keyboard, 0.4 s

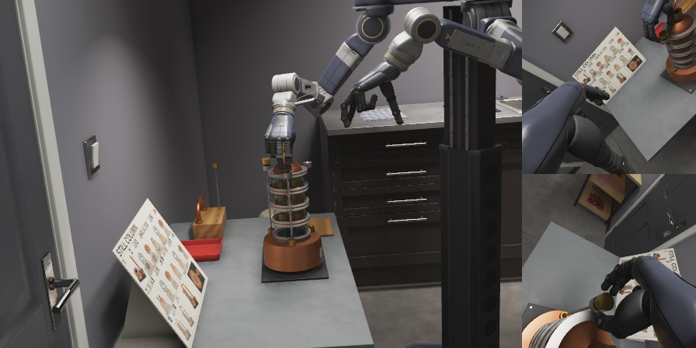R 42 420 1757, 0 100 2, -25 1 -97, 32, tips 15 23 124, 24 70 126, 6 71 125, -10 40 66, -22 39 60. L 239 261 1465, 0 100 0, 96 0 -28, 96, tips 15 12 123, 24 -106 124, 6 -106 125, -10 -41 66, -21 -39 60. Base. Camera 753, -2 24 97, 100 8 0

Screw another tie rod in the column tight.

R> a1 q48
